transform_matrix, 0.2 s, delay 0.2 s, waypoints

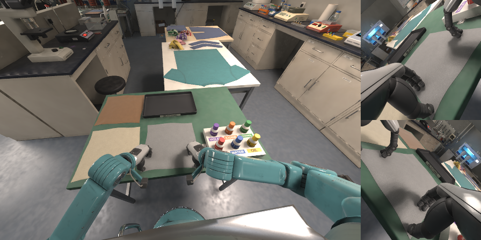R 355 -96 816, 0 0 -100, 98 19 0, 44, tips 15 17 124, 21 77 125, 4 76 125. L 371 110 817, 0 0 -100, -95 32 0, 43, tips 15 -18 124, 21 -76 125, 4 -76 125. Base. Head -8 50. Camera 154 -11 1334, 64 -9 -77, -14 -99 0
right matrix: -0.193 0.981 -0.002 0.355 0.981 0.193 0.004 -0.096 0.004 -0.001 -1.000 0.816; gripper: 0.044; thumb: 0.015 0.017 0.124; index: 0.021 0.077 0.125; middle: 0.004 0.076 0.125
left matrix: -0.323 -0.946 0.004 0.371 -0.946 0.323 0.002 0.110 -0.003 -0.003 -1.000 0.817; gripper: 0.043; thumb: 0.015 -0.018 0.124; index: 0.021 -0.076 0.125; middle: 0.004 -0.076 0.125
base: 0.000 0.000 0.000
head: -0.139 0.872

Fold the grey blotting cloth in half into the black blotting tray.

right matrix: -0.194 0.981 -0.002 0.355 0.981 0.194 0.004 -0.096 0.004 -0.001 -1.000 0.813
left matrix: -0.323 -0.946 0.004 0.371 -0.946 0.323 0.002 0.110 -0.003 -0.004 -1.000 0.813
head: -0.141 0.872
